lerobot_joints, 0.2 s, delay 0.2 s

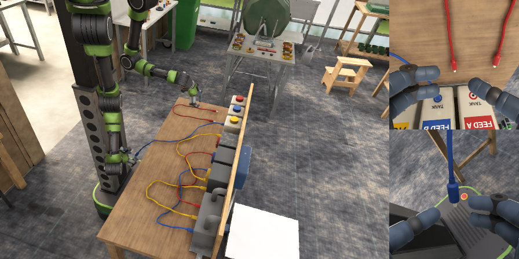R joints 71 -15 50 0 -109 -49, 114 -116 736, 25 74 -62, 80 -52 -31, 30, tips 0 -24 130, 12 23 131, -12 24 131. L joints -10 -23 114 -48 -75 -75, 409 257 940, 39 4 -92, 14 98 10, 31, tips 0 24 130, 12 -24 130, -12 -23 130. Torso joints 784. Base. Camera 650 -1029 1895, -14 73 -67, 96 26 8
{"right_j1.pos": 70.7, "right_j2.pos": -15.3, "right_j3.pos": 50.5, "right_j4.pos": -0.3, "right_j5.pos": -108.9, "right_j6.pos": -48.8, "right_grip.pos": 24, "right_thumb_x.pos": 0.0, "right_thumb_y.pos": -23.8, "right_thumb_z.pos": 129.7, "right_index_x.pos": 11.5, "right_index_y.pos": 23.3, "right_index_z.pos": 130.6, "right_middle_x.pos": -11.5, "right_middle_y.pos": 23.5, "right_middle_z.pos": 130.9, "left_j1.pos": -10.2, "left_j2.pos": -22.5, "left_j3.pos": 114.3, "left_j4.pos": -48.0, "left_j5.pos": -75.4, "left_j6.pos": -75.0, "left_grip.pos": 24, "left_thumb_x.pos": 0.0, "left_thumb_y.pos": 24.3, "left_thumb_z.pos": 129.6, "left_index_x.pos": 11.5, "left_index_y.pos": -23.6, "left_index_z.pos": 130.3, "left_middle_x.pos": -11.5, "left_middle_y.pos": -23.2, "left_middle_z.pos": 130.3, "t1.pos": 784.1, "forward.pos": 0.0, "left.pos": 0.0, "turn_left.pos": 0.0}

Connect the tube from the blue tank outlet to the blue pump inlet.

{"right_j1.pos": 55.7, "right_j2.pos": -14.3, "right_j3.pos": 45.0, "right_j4.pos": 14.5, "right_j5.pos": -103.5, "right_j6.pos": -41.0, "right_grip.pos": 22, "right_thumb_x.pos": 0.0, "right_thumb_y.pos": -22.9, "right_thumb_z.pos": 129.7, "right_index_x.pos": 11.5, "right_index_y.pos": 22.3, "right_index_z.pos": 130.6, "right_middle_x.pos": -11.5, "right_middle_y.pos": 22.0, "right_middle_z.pos": 130.8, "left_j1.pos": -10.2, "left_j2.pos": -22.5, "left_j3.pos": 114.3, "left_j4.pos": -48.0, "left_j5.pos": -75.4, "left_j6.pos": -75.0, "left_grip.pos": 24, "left_thumb_x.pos": 0.0, "left_thumb_y.pos": 24.7, "left_thumb_z.pos": 129.4, "left_index_x.pos": 11.5, "left_index_y.pos": -23.5, "left_index_z.pos": 130.1, "left_middle_x.pos": -11.5, "left_middle_y.pos": -24.0, "left_middle_z.pos": 130.4, "t1.pos": 784.1, "forward.pos": -0.1, "left.pos": 0.0, "turn_left.pos": 0.0}
